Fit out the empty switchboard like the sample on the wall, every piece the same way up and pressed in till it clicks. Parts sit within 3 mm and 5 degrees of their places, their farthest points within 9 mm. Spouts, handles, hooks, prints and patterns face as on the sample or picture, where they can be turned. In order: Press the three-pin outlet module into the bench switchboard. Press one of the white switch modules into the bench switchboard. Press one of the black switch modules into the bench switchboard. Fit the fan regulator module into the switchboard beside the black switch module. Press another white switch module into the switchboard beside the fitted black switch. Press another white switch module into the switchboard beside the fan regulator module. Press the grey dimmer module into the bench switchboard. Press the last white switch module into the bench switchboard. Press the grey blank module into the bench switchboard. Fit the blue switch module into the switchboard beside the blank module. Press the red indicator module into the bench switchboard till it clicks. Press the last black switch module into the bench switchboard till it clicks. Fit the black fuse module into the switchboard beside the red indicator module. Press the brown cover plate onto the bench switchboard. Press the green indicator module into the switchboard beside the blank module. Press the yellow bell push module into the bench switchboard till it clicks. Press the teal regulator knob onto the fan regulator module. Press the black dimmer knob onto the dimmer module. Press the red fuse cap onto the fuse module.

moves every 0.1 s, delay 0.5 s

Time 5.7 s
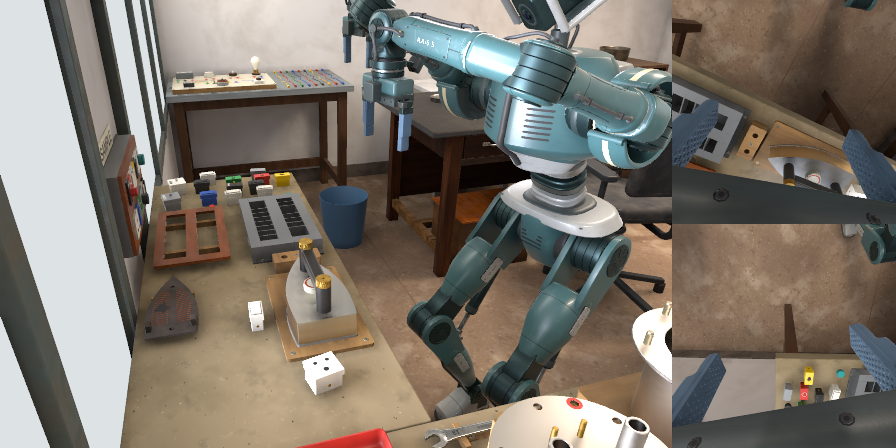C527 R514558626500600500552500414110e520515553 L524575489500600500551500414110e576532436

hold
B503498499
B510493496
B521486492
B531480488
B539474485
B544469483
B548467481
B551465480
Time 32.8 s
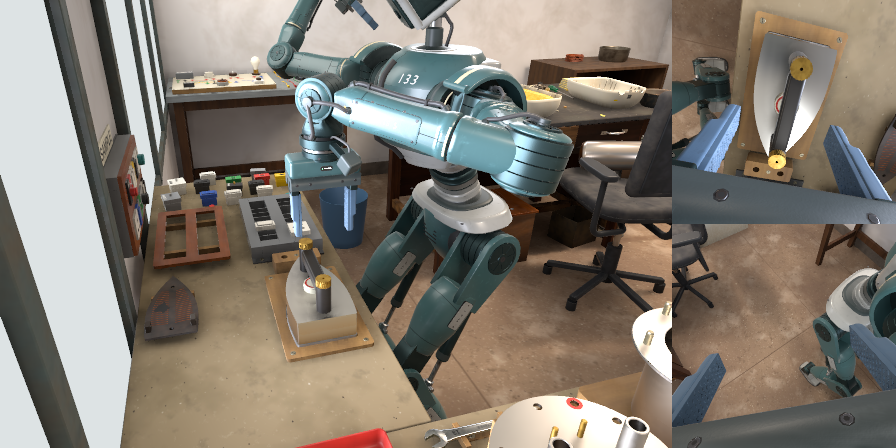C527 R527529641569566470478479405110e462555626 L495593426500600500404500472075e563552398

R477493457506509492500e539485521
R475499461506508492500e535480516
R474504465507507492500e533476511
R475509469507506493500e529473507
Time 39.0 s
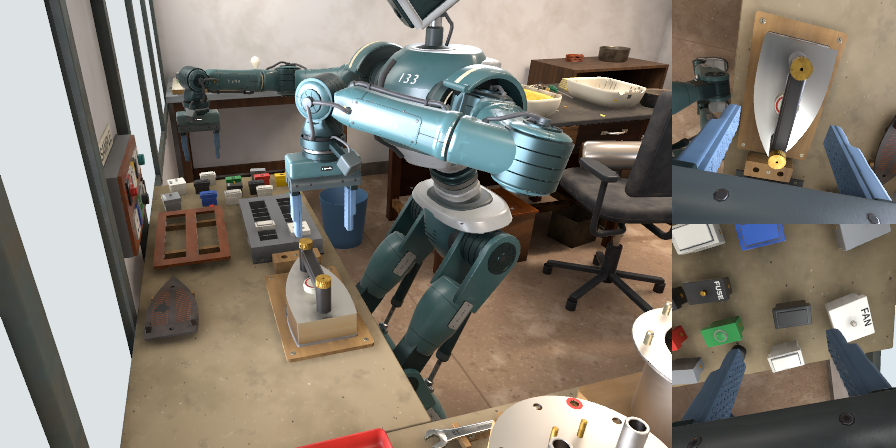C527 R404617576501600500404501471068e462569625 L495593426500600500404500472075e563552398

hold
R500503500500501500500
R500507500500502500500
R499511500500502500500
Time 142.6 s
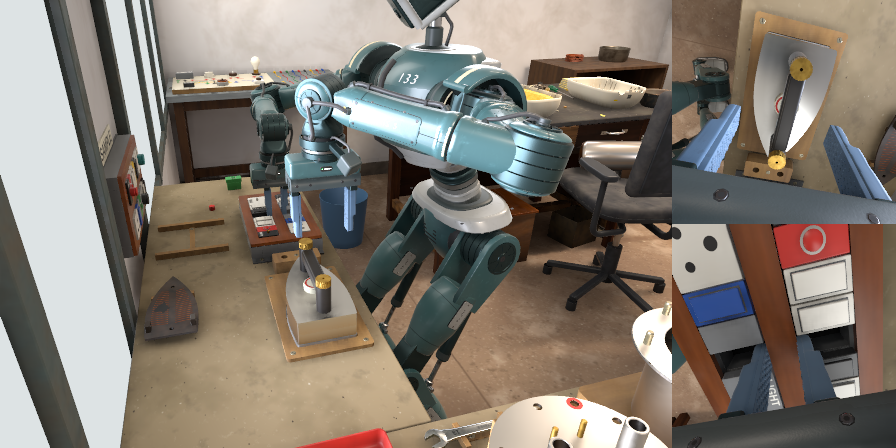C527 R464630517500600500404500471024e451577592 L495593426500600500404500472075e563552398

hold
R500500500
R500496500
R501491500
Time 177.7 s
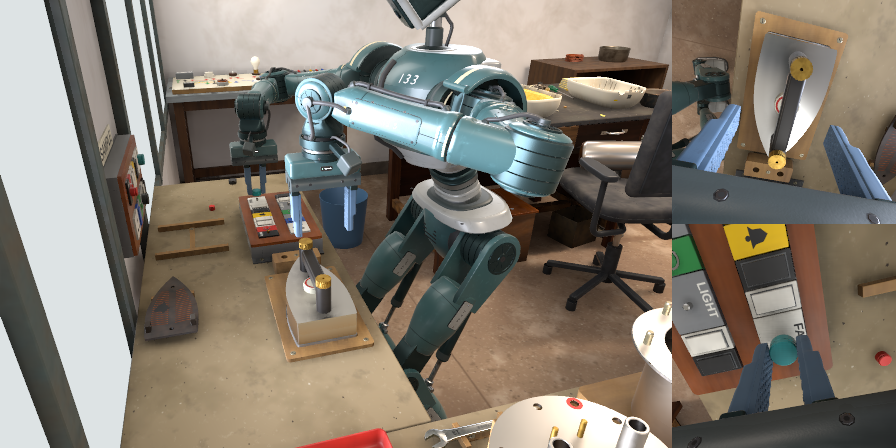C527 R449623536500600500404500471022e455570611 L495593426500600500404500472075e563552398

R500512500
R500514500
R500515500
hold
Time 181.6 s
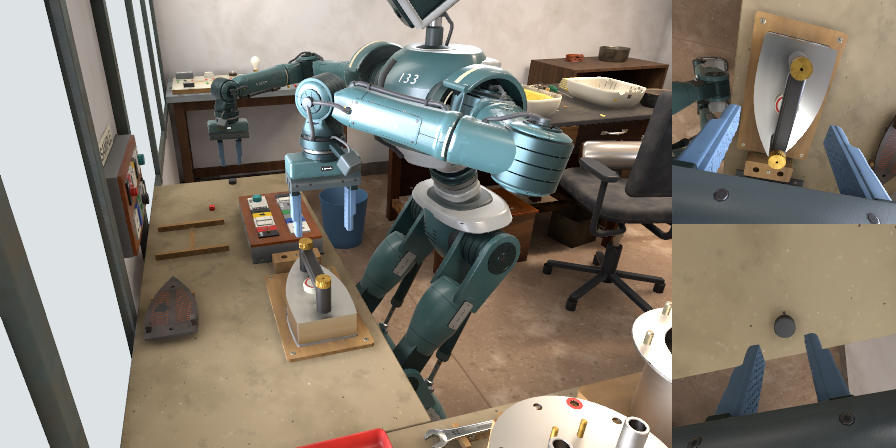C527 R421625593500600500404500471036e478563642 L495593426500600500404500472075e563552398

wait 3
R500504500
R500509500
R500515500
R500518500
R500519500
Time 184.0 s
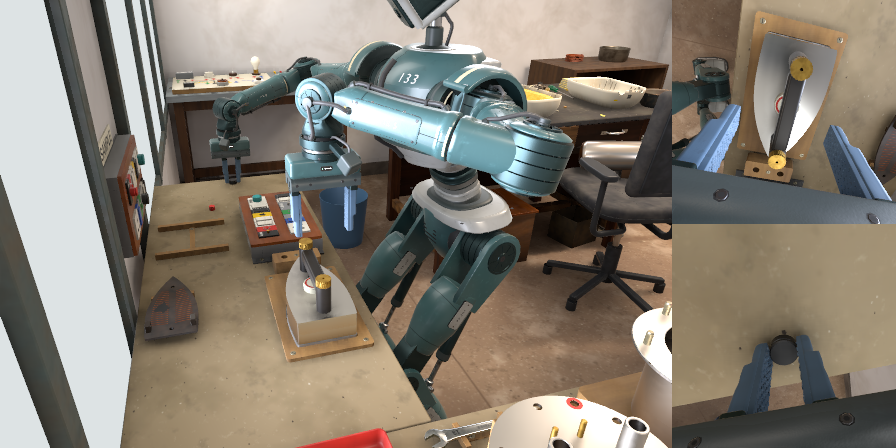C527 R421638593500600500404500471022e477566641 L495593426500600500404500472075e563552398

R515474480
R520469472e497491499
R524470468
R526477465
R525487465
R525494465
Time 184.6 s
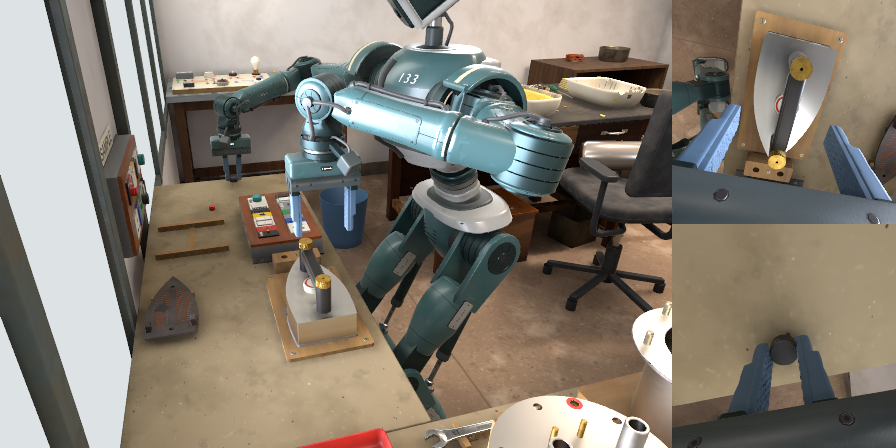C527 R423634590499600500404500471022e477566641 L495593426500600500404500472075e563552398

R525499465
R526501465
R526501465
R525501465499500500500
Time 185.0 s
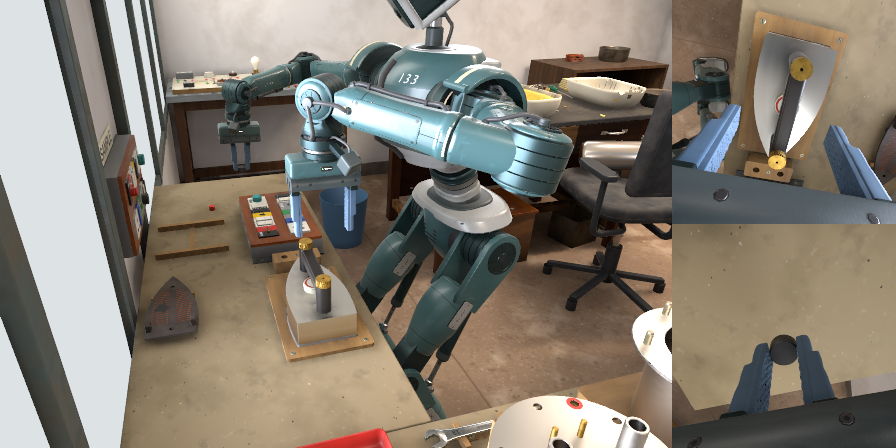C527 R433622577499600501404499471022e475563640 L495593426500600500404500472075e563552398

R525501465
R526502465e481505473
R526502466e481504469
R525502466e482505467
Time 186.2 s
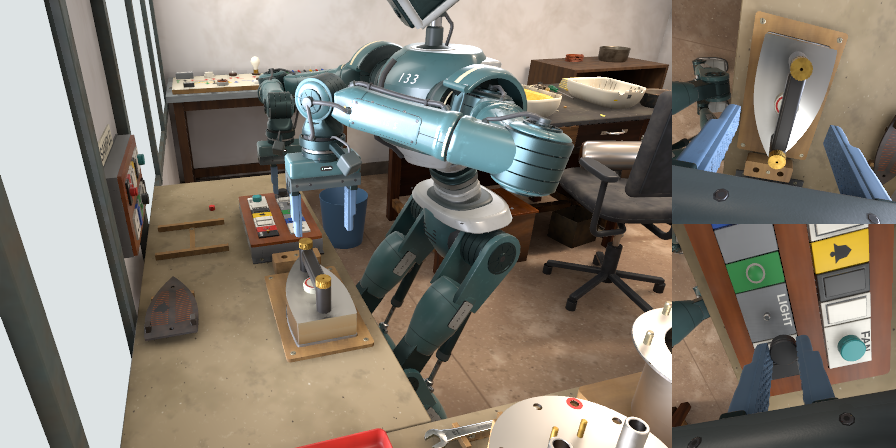C527 R466622534499600500404499471022e454570607 L495593426500600500404500472075e563552398

hold
hold
R500502500
R500504501
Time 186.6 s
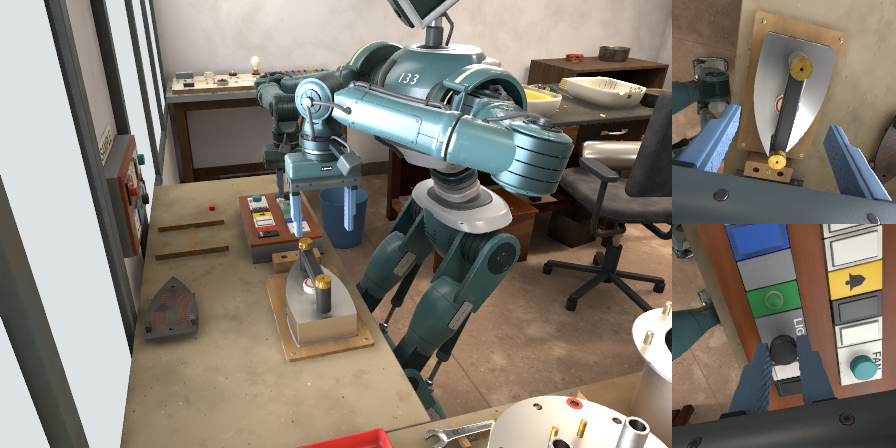C527 R470622529499600500404499471022e452571602 L495593426500600500404500472075e563552398

R499505501
R499506500
R500507500
R501508500
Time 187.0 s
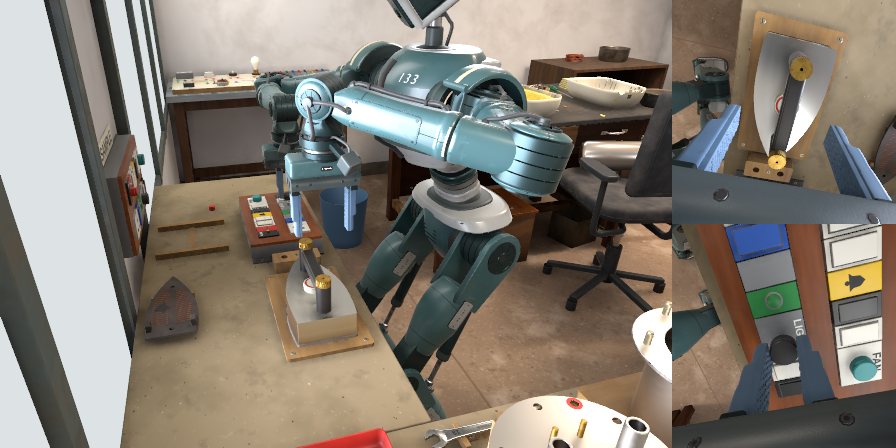C527 R470622529500600500404500471022e452571602 L495593426500600500404500472075e563552398

R500509500
R499513500
R499512500
R499515501
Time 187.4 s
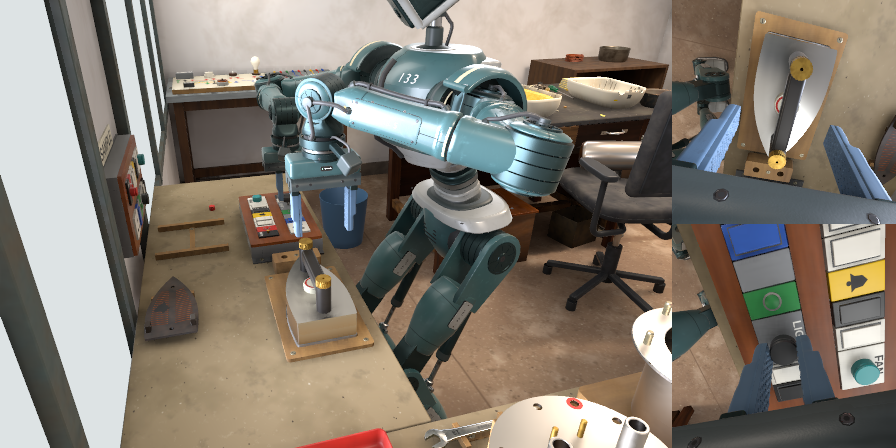C527 R469624529500600500404500471022e453572602 L495593426500600500404500472075e563552398

R499516501
hold
hold
hold
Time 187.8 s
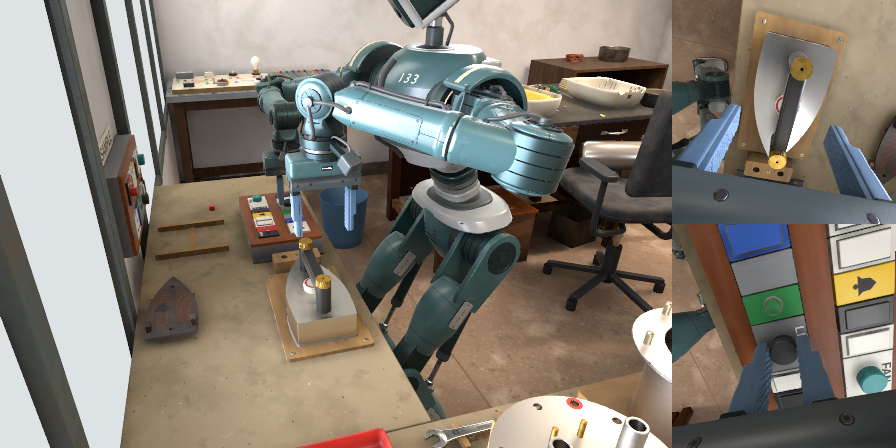C527 R470627529500600500404500471022e453574602 L495593426500600500404499472075e563552398

R499505501
R499499501
R499498501
hold
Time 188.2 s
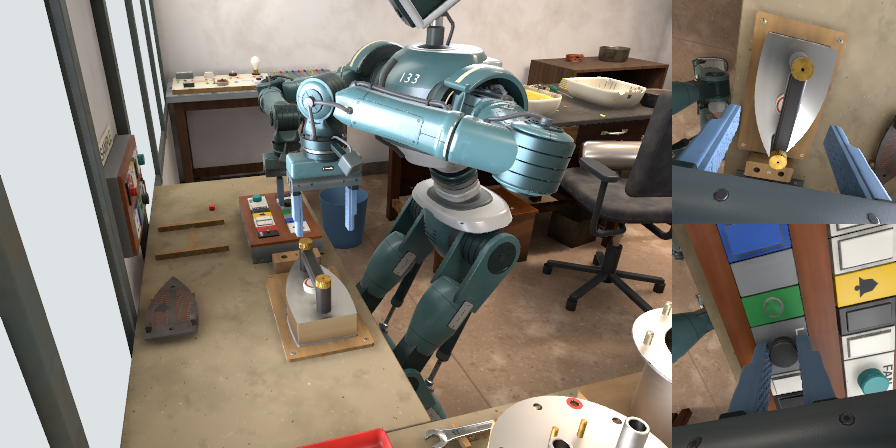C527 R470628529499600499404499471023e453574603 L495593426499600500404499472075e563552398

hold
hold
R499498501501500500511
hold
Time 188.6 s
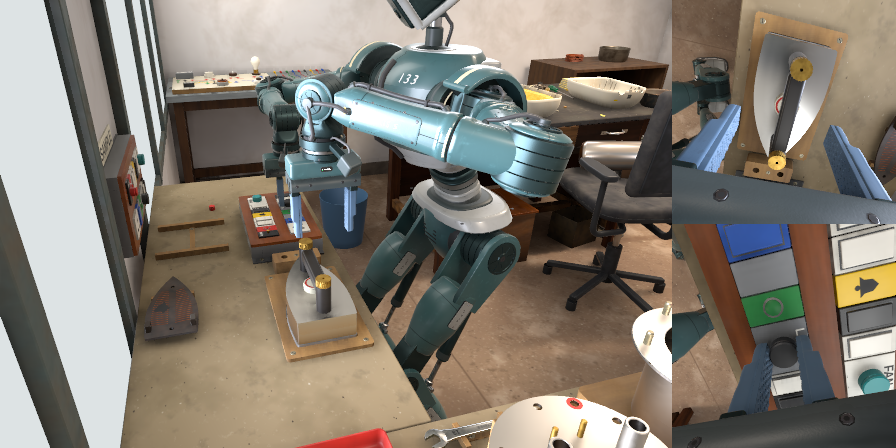C527 R470628529500600500404500471022e453574603 L495593426500600500404500472075e563552398

hold
R500499500
hold
hold
hold
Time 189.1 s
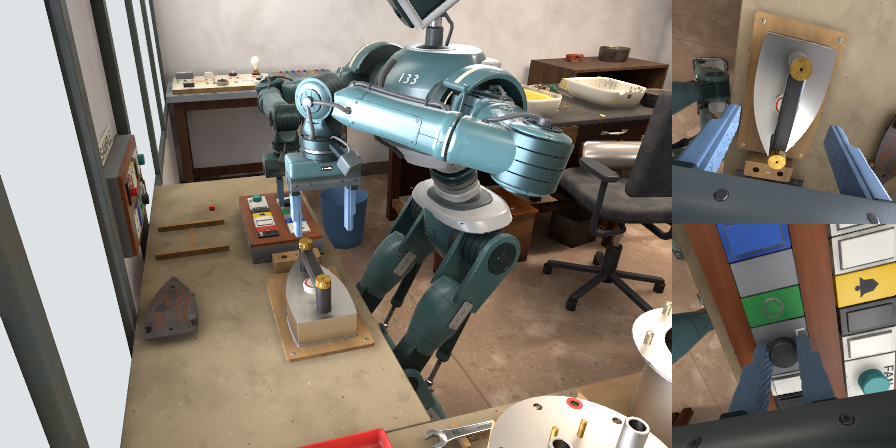C527 R470628529500600500404500471023e453574602 L495593426500600500404500472075e563552398

R499494500
R497487501500500500494
R488487504
R476490508
R462495513
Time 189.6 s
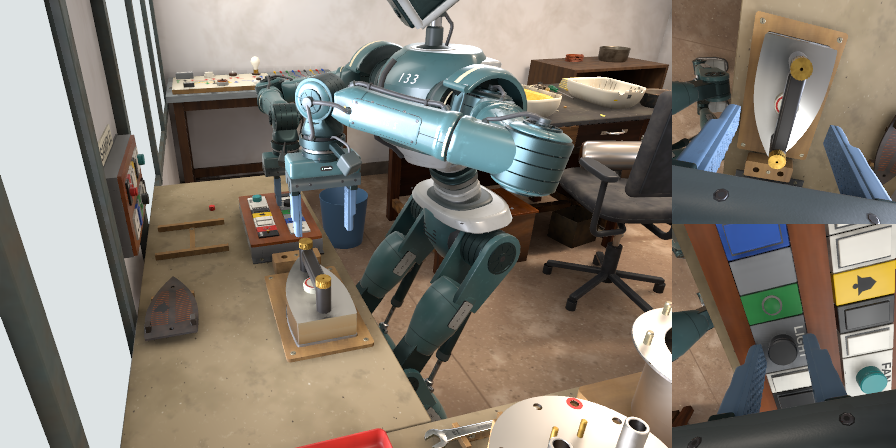C527 R470627529500600501404500471033e453574602 L495593426500600500404500472075e563552398

R452498516
R448500518
R447501518500500501500
R447503518
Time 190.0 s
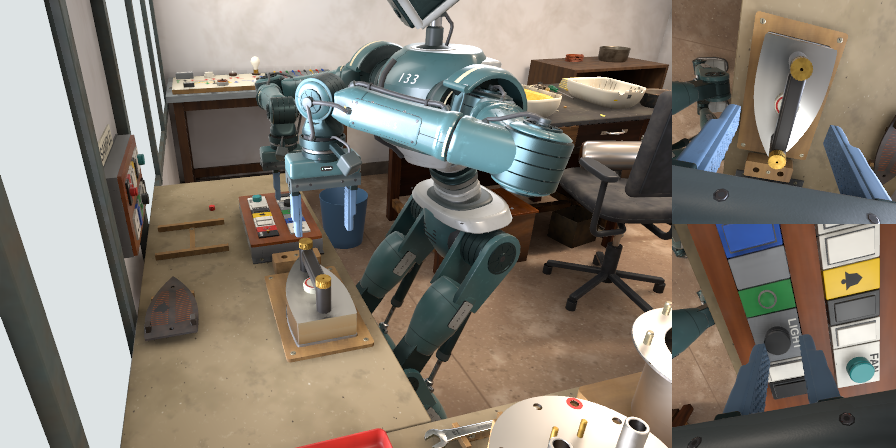C527 R467623530500600500404500471027e453572603 L495593426500600500404500472075e563552398

R447504518
R450505517
R457505515
R471504510
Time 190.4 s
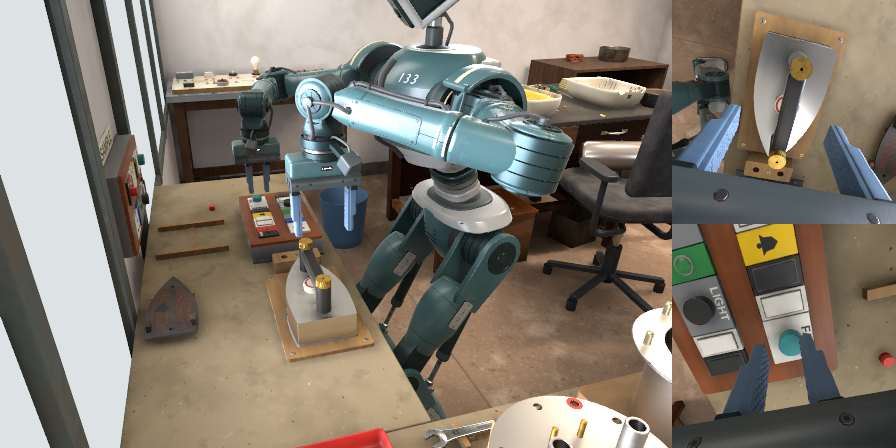C527 R448622536501600500404501471027e455569611 L495593426500600500404500472075e563552398

R484502505
R494501501
hold
hold
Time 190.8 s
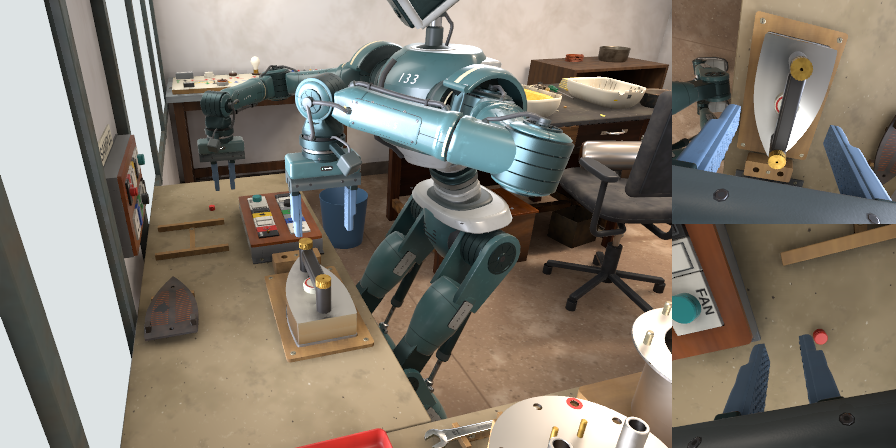C527 R425623543500600500404500471027e455569612 L495593426500600500404500472075e563552398

hold
hold
R500504500
R500509500
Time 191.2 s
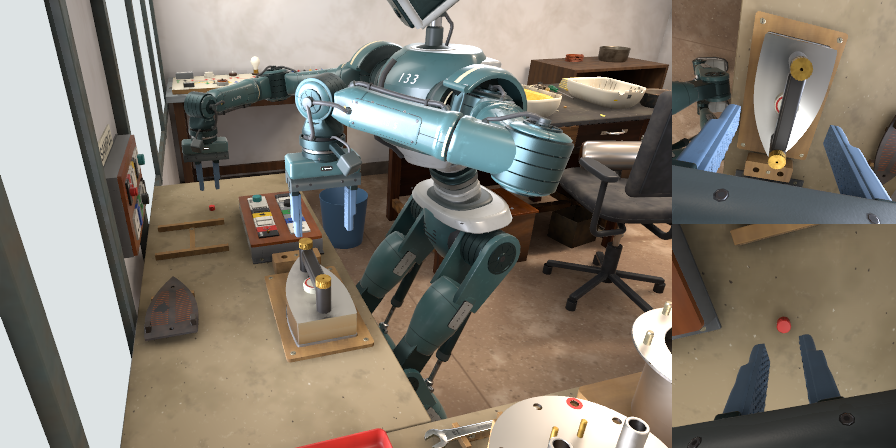C527 R416625546500600500404500471027e455569611 L495593426500600500404500472075e563552398

R500515499e500502499
R500518499
R500519500
R500518500
R500515500
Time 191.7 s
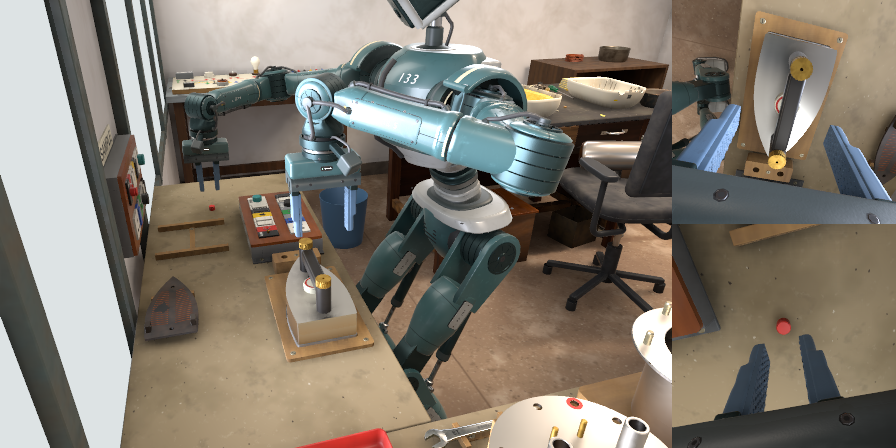C527 R416625546500600500404500471027e455569611 L495593426500600500404500472075e563552398

R500511500
R500507500
R500504500
R500502500
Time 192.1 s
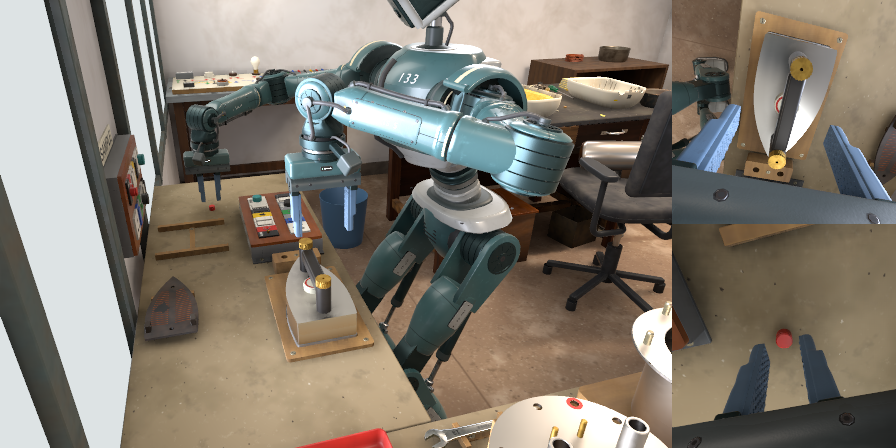C527 R417633545500600500404500471027e455571610 L495593426500600500404500472075e563552398

hold
R500500500500500500481
hold
hold
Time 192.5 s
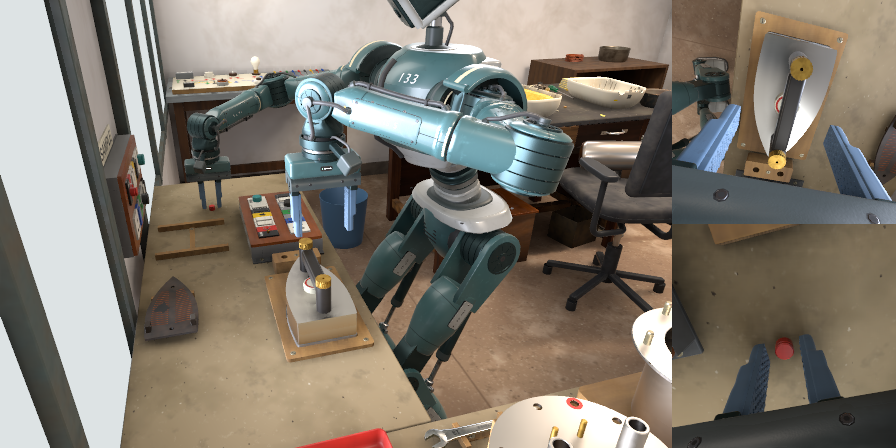C527 R417638546500600500404500471027e455573610 L495593426500600500404500472075e563552398

hold
hold
hold
hold
hold
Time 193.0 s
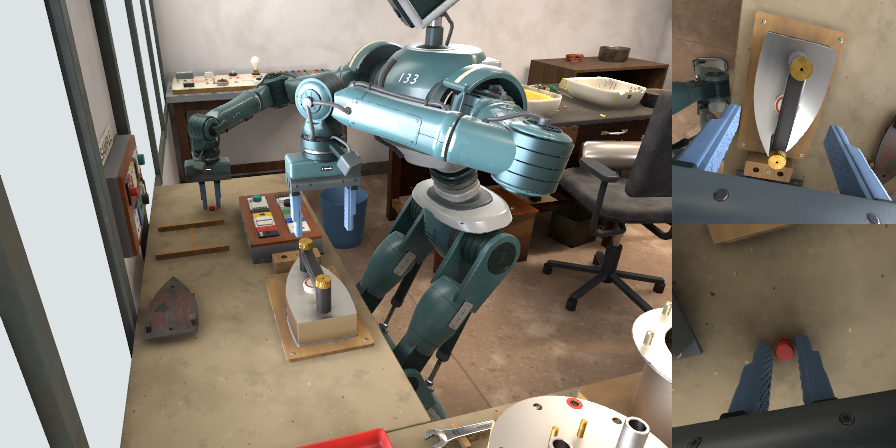C527 R417638546500600500404500471018e455573610 L495593426500600500404500472075e563552398

R501497498
R504492495
R510482488
R516474481
R521469474
R525470469
R527476466
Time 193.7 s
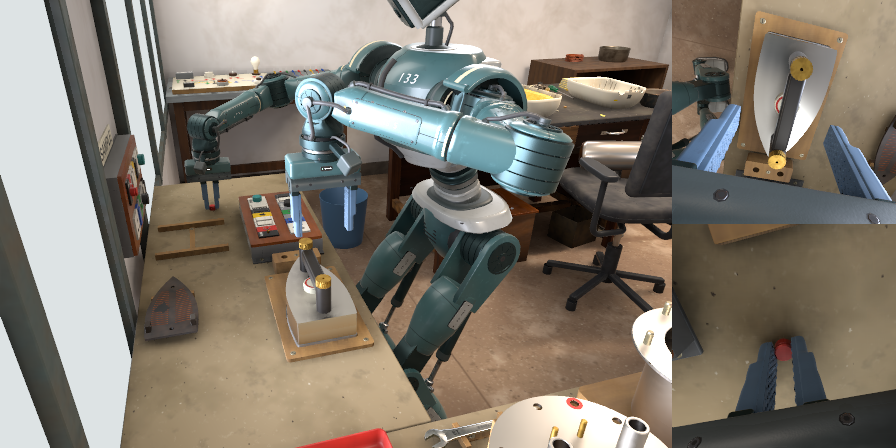C527 R417638546500600500404500471015e455573610 L495593426500600500404500472075e563552398

R527486466
R528495466
R528499466
R527501467
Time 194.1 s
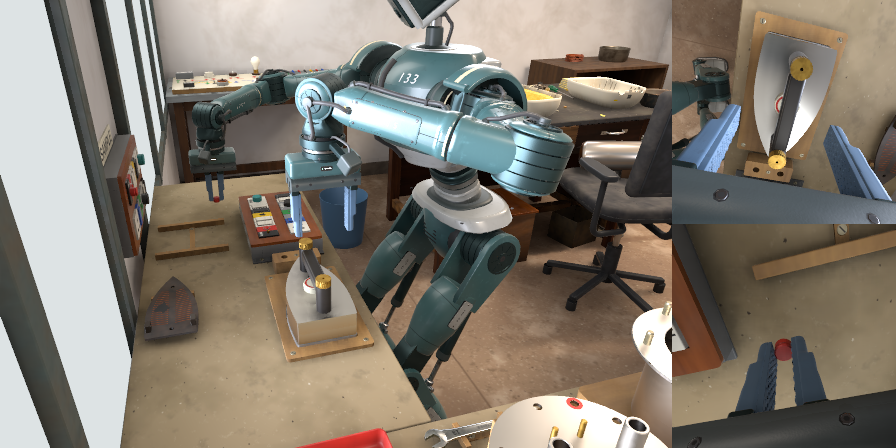C527 R423628538499600500404500471015e454570607 L495593426500600500404500472075e563552398

R527501467
R528502466
R527502466
R526503466
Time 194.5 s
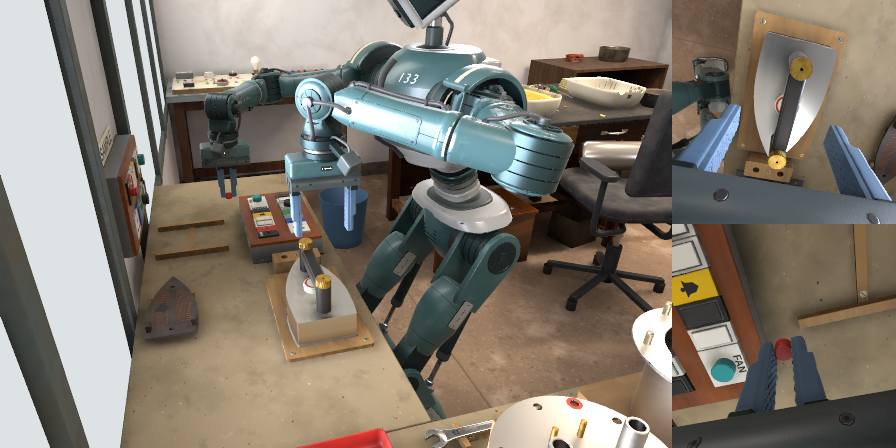C527 R435620523499600500404500471015e450569597 L495593426500600500404500472075e563552398

R526503468
R523502472499500500500
R518502478
R511501486
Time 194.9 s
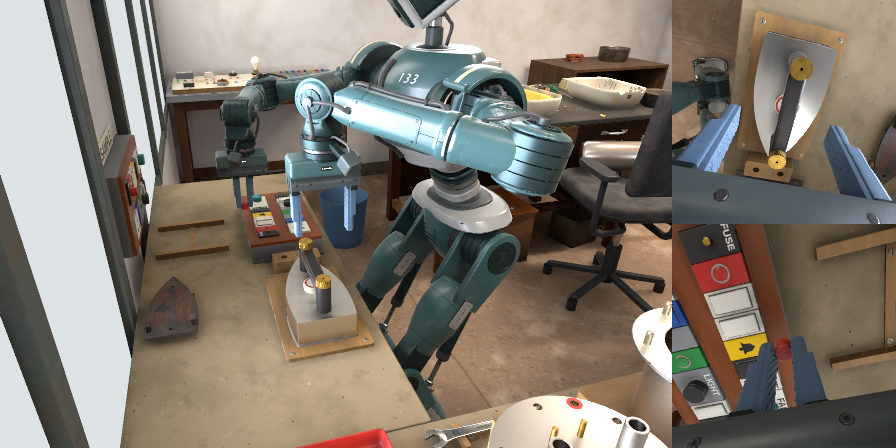C527 R448621509500600501404500471015e449570584 L495593426500600500404500472075e563552398

R506500493
hold
hold
hold
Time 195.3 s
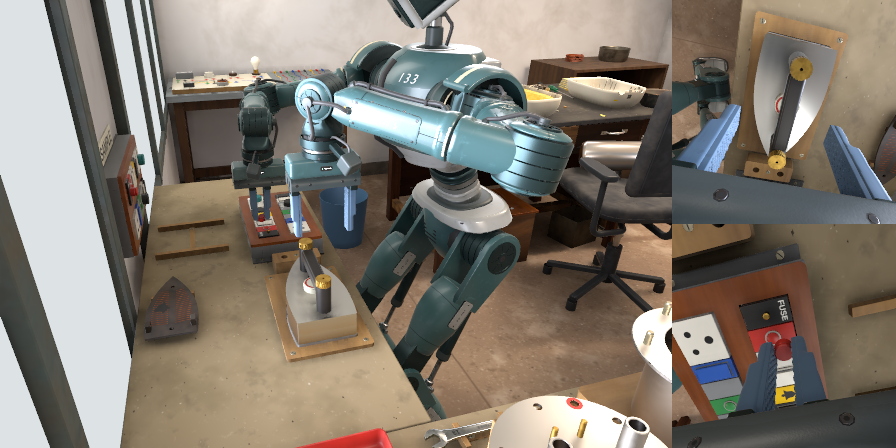C527 R458622496500600501404500471015e450571570 L495593426500600500404500472075e563552398

hold
hold
hold
hold
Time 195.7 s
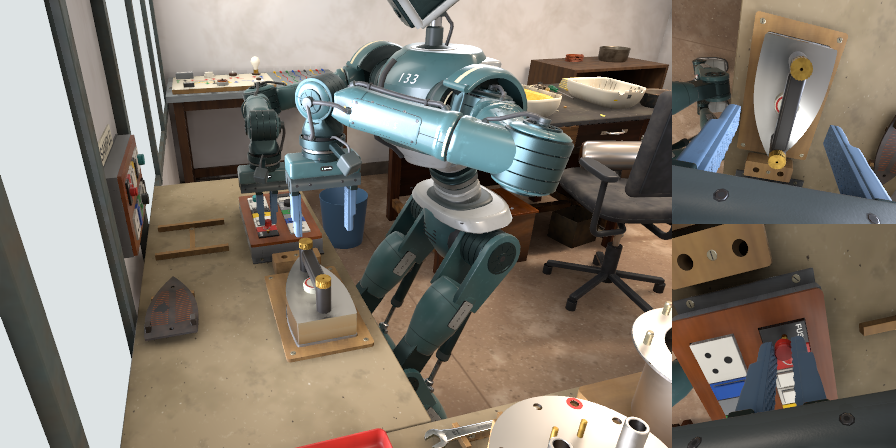C527 R462622491500600500404500471015e451572565 L495593426500600500404500472075e563552398

R500503500
R499505500
R499506500
R500506500
R500507500
R500508500
R500510500
R500512501
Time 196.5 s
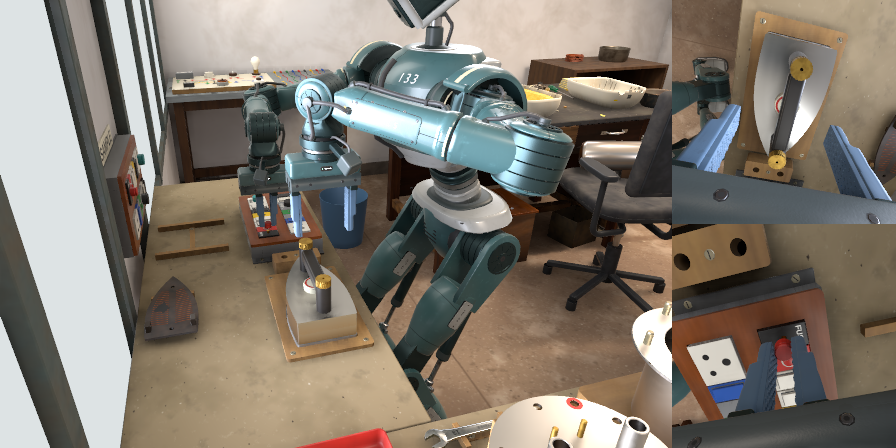C527 R462623491500600500404500471015e451572566 L495593426500600500404500472075e563552398

R500514501
R500517501
R500517501
hold
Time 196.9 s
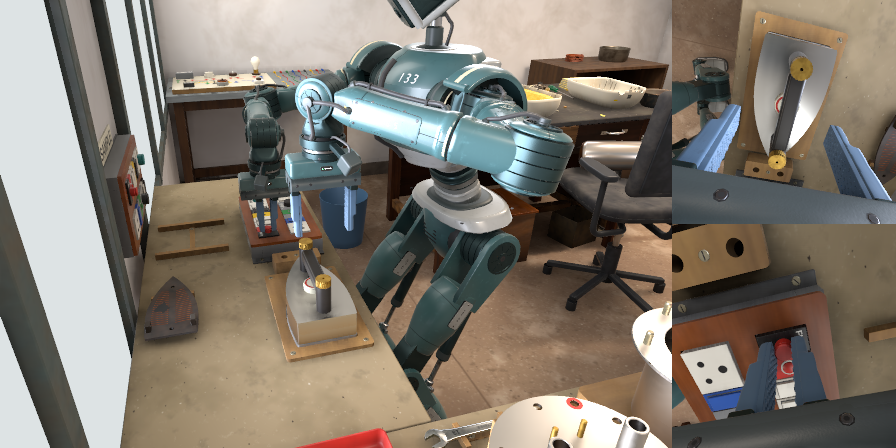C527 R462626491500600500404499471015e451574566 L495593426500600500404500472075e563552398

hold
hold
R500507501
R500500501
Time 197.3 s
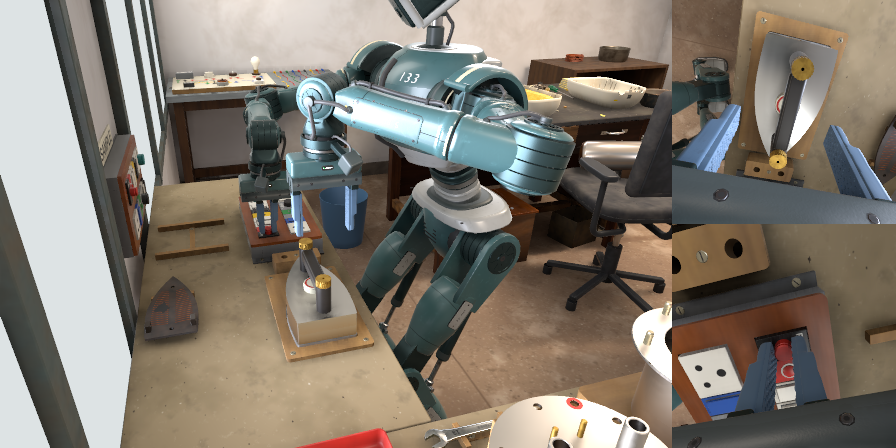C527 R462627491499600499404499471015e451574566 L495593426499600500404499472075e563552398

R500499501
hold
hold
hold
R500498501501500500511
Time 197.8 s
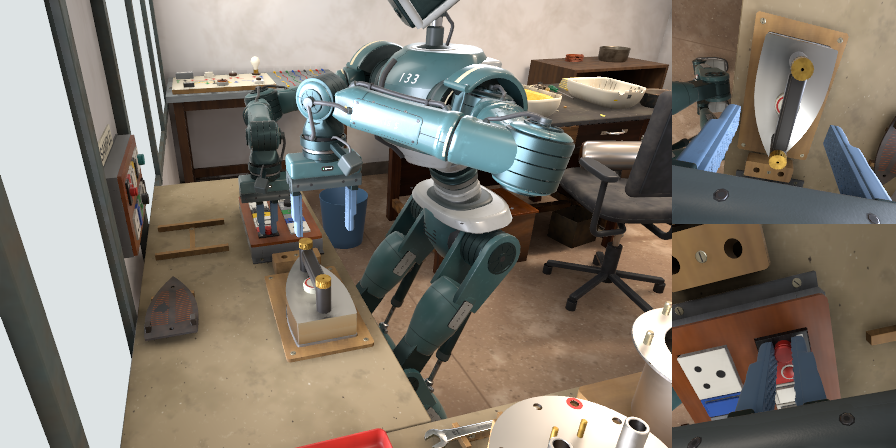C527 R462627491499600499404499471015e451574566 L495593426500600500404499472075e563552398

hold
R500499501
hold
hold
R500500500
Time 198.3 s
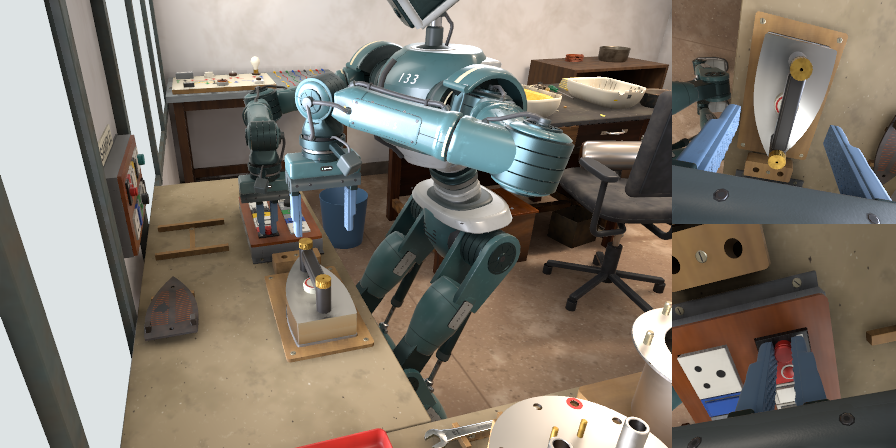C527 R462627491500600499404500471015e451574566 L495593426500600500404500472075e563552398

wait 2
R499497501
R499493505500500500540
R497485513500500500540
R494476521500500500540
R490469529500500500540
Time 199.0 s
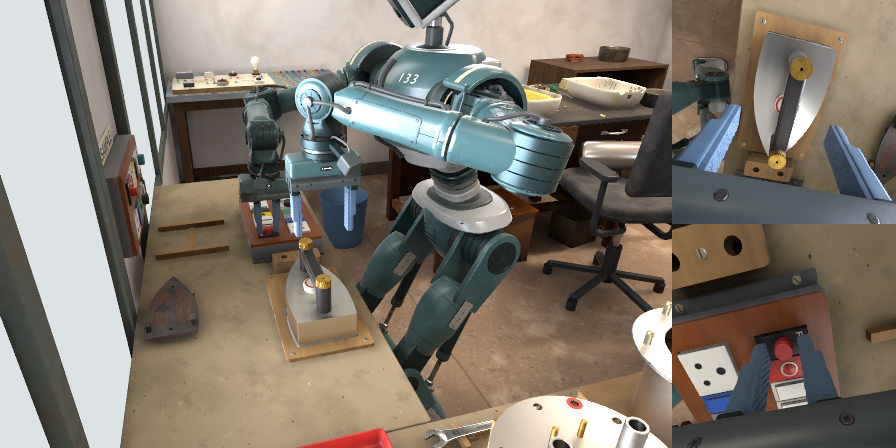C527 R462627491500600500404500471026e451574566 L495593426500600500404500472075e563552398

R489467535
R489466537
R489466539
R489467539e502475538 Le500500500
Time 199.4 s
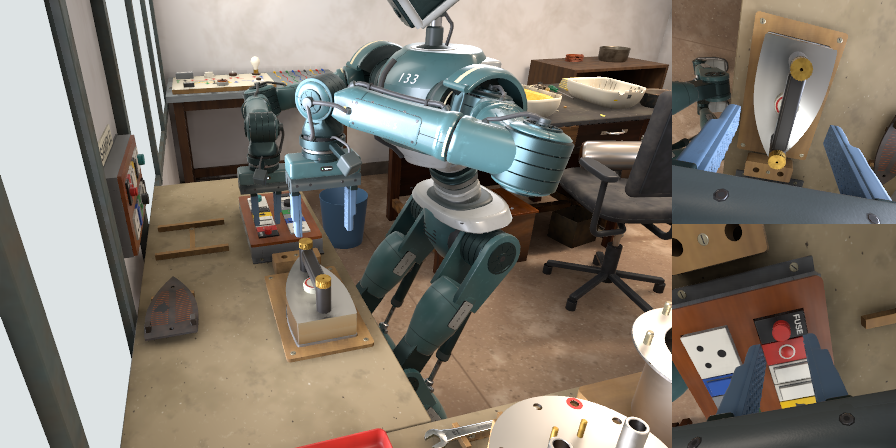C527 R462624494500600500404500471034e451572568 L495593426500600500404500472075e563552398

R488467539e505470539 Le500500500
R488472539e508478539
R488478539e510489537
R488487539
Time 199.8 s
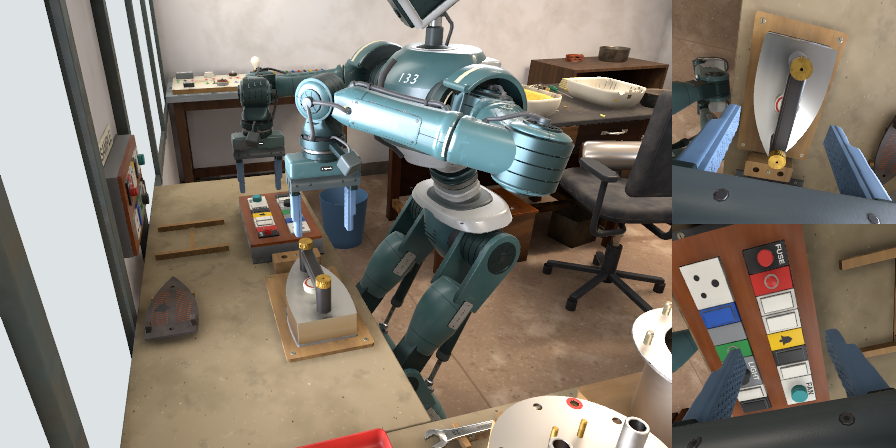C527 R456607510499600500404499471074e449565582 L495593426500600500404500472075e563552398

R488495539
R488501540
R488502538
R488501538
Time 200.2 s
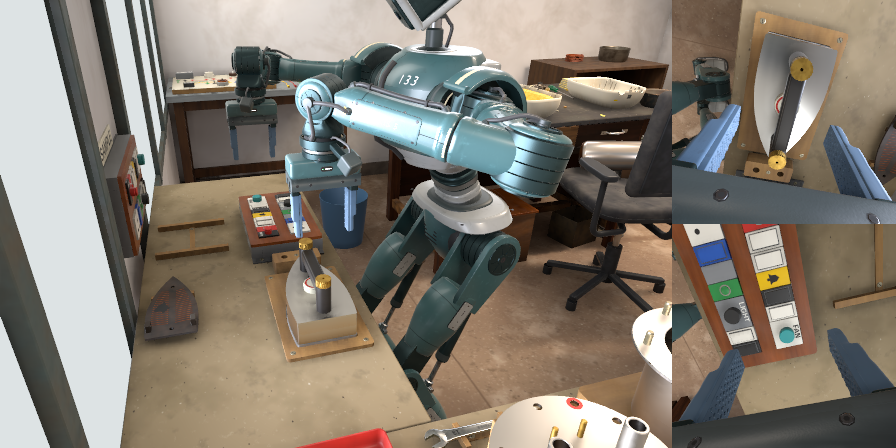C527 R451596525499600500404499471074e450555599 L495593426500600500404500472075e563552398

R489501537
R490502532
R492502525
R495502515
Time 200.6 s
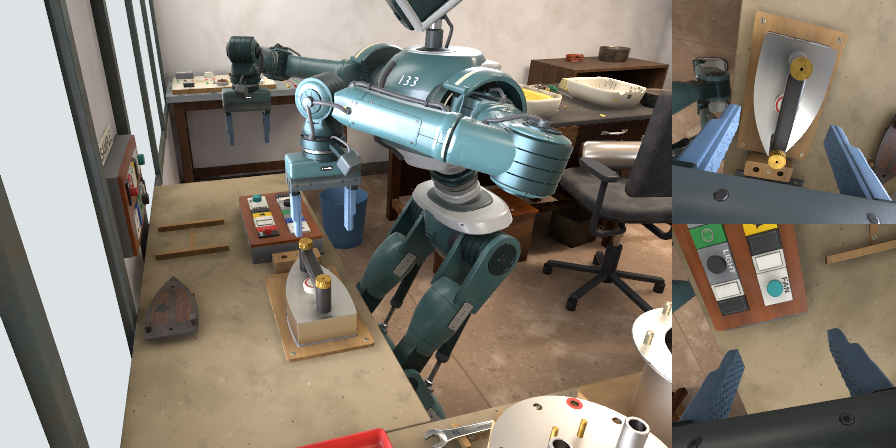C527 R445592545500600500404500471074e456555615 L495593426500600500404500472075e563552398

R498501507
R499500502
hold
hold
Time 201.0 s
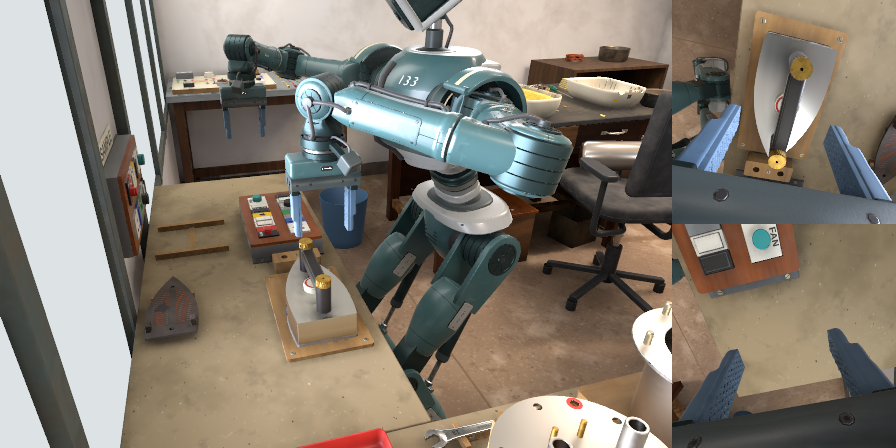C527 R440593559500600500404500471074e464557627 L495593426500600500404500472075e563552398

hold
hold
hold
hold
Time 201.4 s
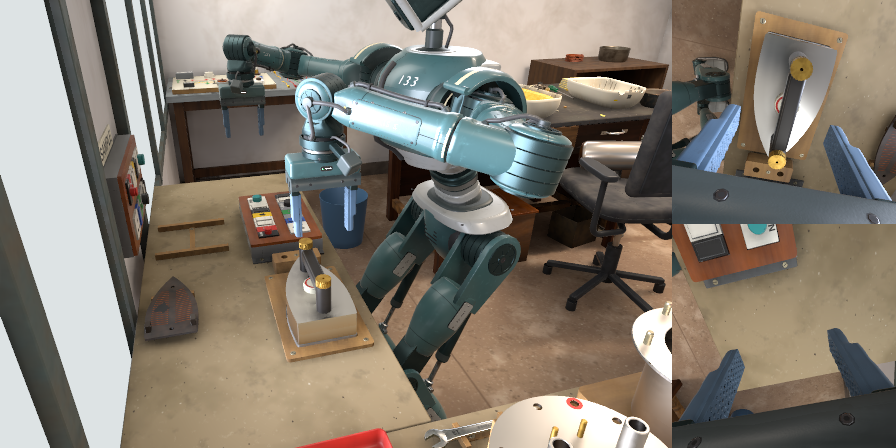C527 R439593562500600500404500471074e466557630 L495593426500600500404500472075e563552398

hold
hold
hold
hold
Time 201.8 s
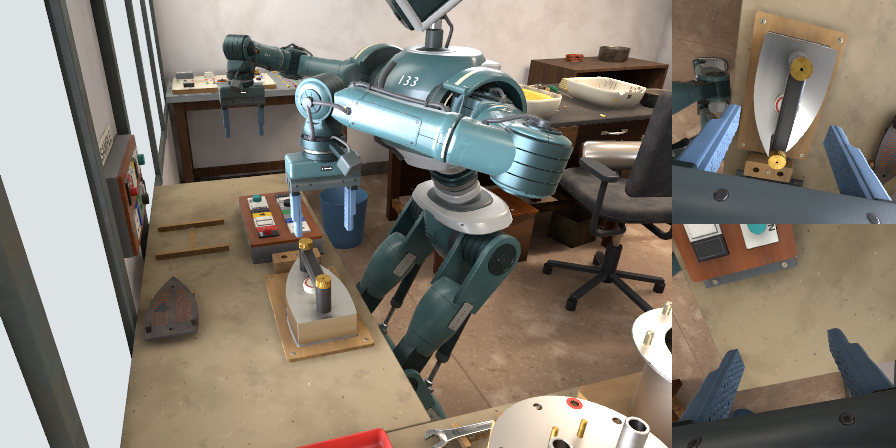C527 R439593562500600500404500471074e466557630 L495593426500600500404500472075e563552398

hold
hold
hold
hold
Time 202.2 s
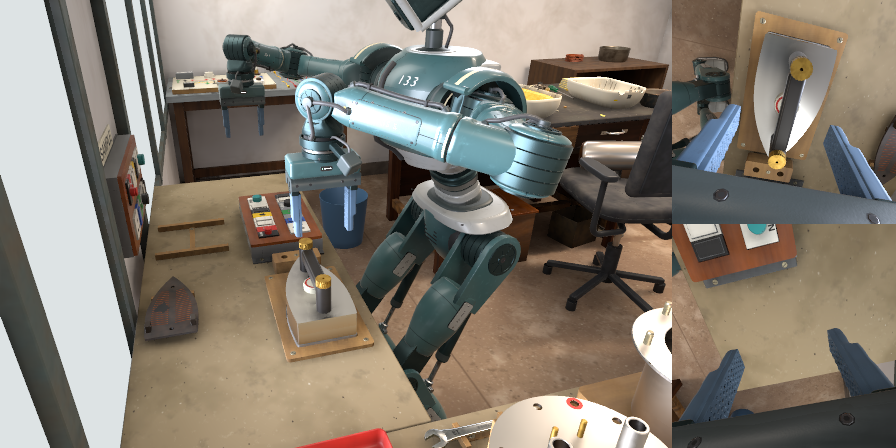C527 R439593562500600500404500471074e466557630 L495593426500600500404500472075e563552398

done
